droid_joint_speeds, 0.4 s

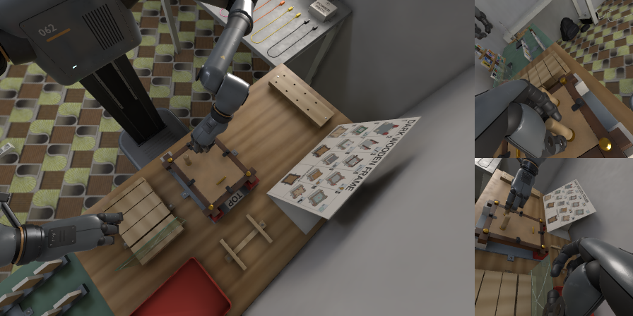R joints 67 94 -61 114 120 -54 -30, 542 -258 247, 1 1 -100, 49 87 1, 9, tips 17 28 108, 25 64 109, 6 44 75, -13 40 66. L joints 43 61 -47 120 92 -64 -32, 476 83 117, 0 1 -100, -1 100 1, 21, tips 16 -28 123, 25 -65 125, 6 -65 125, -13 -40 64. Torso joints 655. Base. Camera 751 -66 805, -22 26 -94, 68 73 4

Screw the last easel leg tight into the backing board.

[0.00, 0.00, 0.00, 0.00, 0.00, 0.00, 0.00, 0.91, 0.000, 0.000, 0.000, 0.000, 0.000, 0.000, 0.000, 0.000, 0.000, 0.000, 0.000, 0.000, -0.39, 0.03, -0.14, 0.54, -1.92, 0.03, 2.65, 0.79, 0.000, 0.000, 0.000, 0.000, 0.000, 0.000, 0.000, 0.000, 0.000, 0.000, 0.000, 0.002, 0.000, 0.000, 0.000, 0.000]
